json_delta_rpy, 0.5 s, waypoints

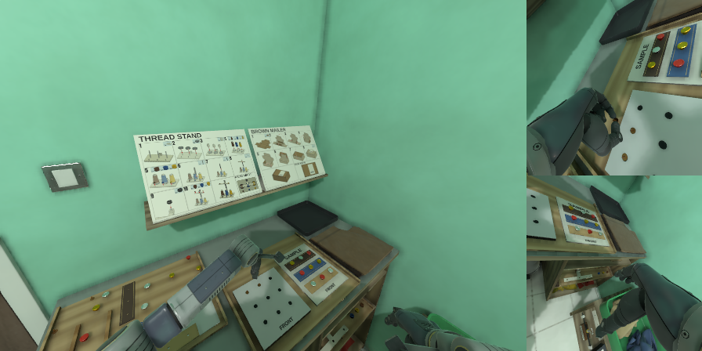R 345 -364 107, 5 -4 -100, 95 -31 6, 96, tips 15 -12 123, 21 106 124, 4 106 125, -13 107 122, -28 104 102. L 637 -38 58, 0 0 -100, -97 24 0, 1, tips 18 -34 107, 19 -56 108, 7 -44 65, -10 -42 58, -22 -41 53. Base. Camera 126 -11 635, 94 -10 -34, -10 -99 0

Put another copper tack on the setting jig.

{"right": {"position": {"x": -0.1, "y": -0.2, "z": -0.1}}, "left": {"position": {"x": 6.5, "y": -50.6, "z": -18.4}, "rotation": {"roll": -0.2, "pitch": -0.3, "yaw": -3.2}, "grip": 0.00, "thumb": {"thumb_x": 0.4, "thumb_y": -6.2, "thumb_z": -3.7}, "index": {"index_x": 1.1, "index_y": 6.4, "index_z": -3.4}, "middle": {"middle_x": 0.0, "middle_y": -0.7, "middle_z": -1.8}, "ring": {"ring_x": 0.3, "ring_y": -0.8, "ring_z": -2.6}, "little": {"little_x": 0.2, "little_y": -0.5, "little_z": -1.8}}}
